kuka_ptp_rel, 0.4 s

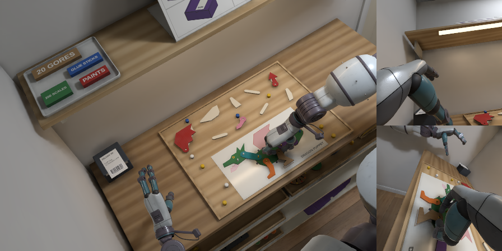R joints 97 63 -121 123 61 -26 12, 497 -175 27, 1 1 -100, 52 86 1, 10, tips 24 36 133, 26 77 135, 9 55 82. L joints 5 32 0 112 -69 11 125, 661 268 170, 74 -54 -40, -52 -9 -85, 119, tips 22 14 152, 30 -130 154, 6 -130 154. Torso joints 555. Base. Camera 26 432 1402, 50 -27 -83, -65 -74 -16

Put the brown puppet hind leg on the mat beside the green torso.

R: PTP_REL {A1 -0.39, A2 -0.11, A3 0.07, A4 -0.21, A5 -0.37, A6 0.18, A7 0.15}
R: GRIP(5.9)
